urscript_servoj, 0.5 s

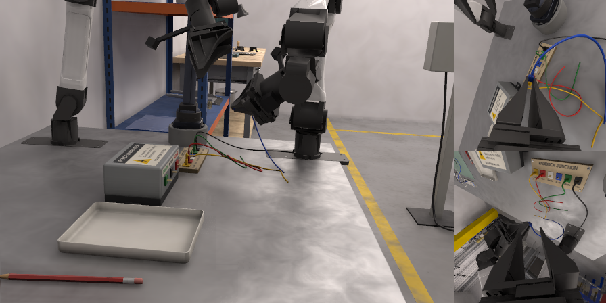R joints 103 8 87 69 132 -4, 103 36 1060, 61 34 -72, -75 -5 -66, 32. L joints 14 -7 127 71 37 11, 177 125 996, -31 -75 -59, -18 65 -73, 9. Camera 1118 141 1168, -96 -3 -28, -5 100 4
servoj([1.7946, 0.1421, 1.5214, 1.2041, 2.3031, -0.0686]) # right
rq_move(145) # right
servoj([0.2434, -0.1143, 2.2192, 1.2332, 0.6434, 0.1876]) # left
rq_move(226) # left

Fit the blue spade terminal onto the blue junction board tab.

servoj([1.7535, 0.3992, 1.4654, 1.0754, 2.5234, 0.0775]) # right
rq_move(146) # right
servoj([0.2250, -0.0832, 2.3031, 1.1763, 0.5229, 0.2862]) # left
rq_move(255) # left
